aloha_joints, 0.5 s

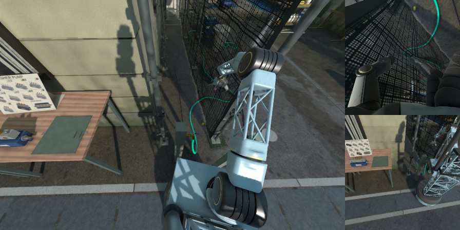R joints 3 57 9 75 -45 39 -23, 959 -46 844, 31 -31 -90, 55 83 -10, 37, tips 0 -31 176, 30 124 157, 0 29 178, -30 125 157. Torso joints 485. Base. Camera 10 220 1626, 56 13 -82, 23 -97 0
[0.049, 0.991, 0.165, 1.308, -0.783, 0.673, -0.405, 0.24, 0.000, -0.031, 0.176, 0.030, 0.124, 0.157, 0.000, 0.029, 0.178, -0.030, 0.125, 0.157, 0.485, 0.000, 0.000, 0.000]

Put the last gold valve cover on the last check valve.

[0.038, 1.142, 0.170, 1.208, -0.899, 0.586, -0.295, 0.24, 0.000, -0.031, 0.176, 0.030, 0.125, 0.157, 0.000, 0.029, 0.178, -0.030, 0.125, 0.157, 0.485, 0.000, 0.000, 0.000]
